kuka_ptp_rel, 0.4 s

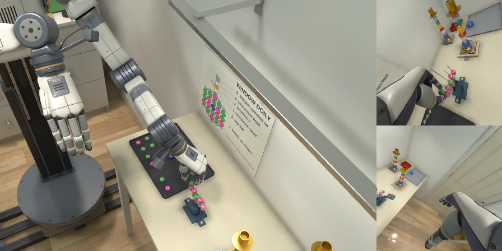R joints 102 2 -81 73 -116 90 -111, 618 91 494, 0 0 -100, 100 0 0, 96, tips 15 -12 123, 21 106 124, 4 106 125, -13 107 122, -28 104 102. L joints 34 21 -13 72 -4 -78 51, 663 386 143, 0 0 -100, -70 -72 0, 6, tips 15 -32 124, 15 -61 125, 7 -45 63, -10 -43 56, -22 -42 51. Torso joints 846. Camera 1181 33 1095, -57 35 -74, 47 88 6

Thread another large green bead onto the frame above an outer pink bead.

R: PTP_REL {A1 0.04, A2 0.00, A3 0.01, A4 0.11, A5 0.00, A6 0.07, A7 0.09}
L: PTP_REL {A1 -1.99, A2 1.83, A3 1.54, A4 8.27, A5 1.39, A6 -5.98, A7 -1.42}
L: GRIP(14.3)
L: SET_thumb({thumb_x -0.3, thumb_y 10.0, thumb_z 1.1})
L: SET_index({index_x -1.2, index_y -9.1, index_z 1.1})
L: SET_middle({middle_x 0.1, middle_y 1.5, middle_z 2.8})
L: SET_ring({ring_x 0.3, ring_y 1.4, ring_z 3.8})
L: SET_little({little_x 0.3, little_y 1.2, little_z 3.0})
